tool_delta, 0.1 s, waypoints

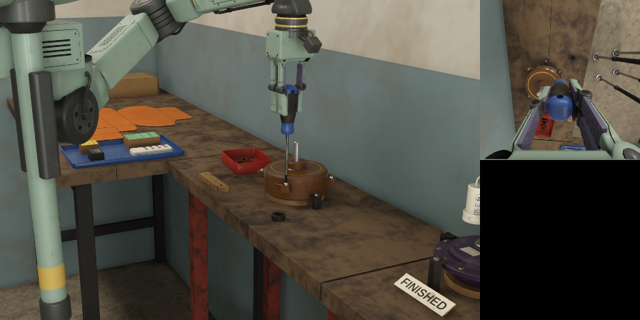R 98 258 1271, -1 100 1, -86 0 -51, 31. Base. Camera 1282, 0 28 96, 100 0 0

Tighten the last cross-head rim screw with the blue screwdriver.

R498499500498500392491 B500500500
